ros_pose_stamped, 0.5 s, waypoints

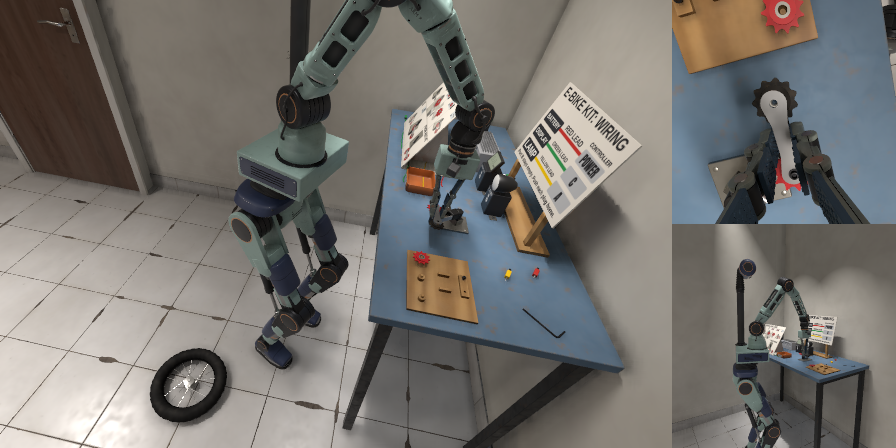R 433 101 97, 3 -6 -100, -94 -35 0, 15. Base. Camera 494 -709 662, -31 68 -66, 86 50 11
pose: {position: {x: 0.4331, y: 0.1011, z: 0.0969}, orientation: {x: 0.821, y: -0.570, z: 0.027, w: 0.017}}
gripper: {position: 0.0151}
base: {forward: 0.0000, left: 0.0000, turn_left: 0.000}

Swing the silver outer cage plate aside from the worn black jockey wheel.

pose: {position: {x: 0.4212, y: 0.0996, z: 0.0973}, orientation: {x: 0.716, y: -0.697, z: 0.027, w: 0.024}}
gripper: {position: 0.0115}
base: {forward: -0.0001, left: 0.0001, turn_left: 0.000}
